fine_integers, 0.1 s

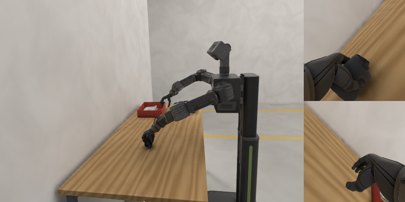R 507 -260 208, 10 1 -99, 99 6 10, 36, tips 12 15 104, 18 64 105, 3 63 105, -11 64 102, -23 66 92. L 577 123 43, 11 -2 -99, -97 20 -11, 33, tips 13 -16 104, 18 -60 105, 4 -63 105, -11 -57 102, -23 -59 91. Base. Camera 205 1563 676, 22 -95 -22, -98 -21 -6
50658,-26021,20792,20983,22374,1151,3554,1202,1526,10442,1769,6374,10529,288,6304,10498,-1082,6400,10190,-2343,6590,9216,57710,12272,4278,-19411,23741,-1256,3277,1309,-1633,10393,1774,-6033,10504,364,-6307,10492,-1078,-5738,10233,-2318,-5860,9141,0,0,0

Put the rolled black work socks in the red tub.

50660,-26024,20797,20983,22374,1155,3540,1213,1503,10443,1765,6292,10530,291,6311,10495,-1077,6363,10188,-2339,6608,9215,57722,12272,5510,-19416,23750,-1244,3141,1278,-1756,10377,1772,-5852,10465,361,-6292,10495,-1074,-5676,10225,-2324,-5914,9137,-1,7,0
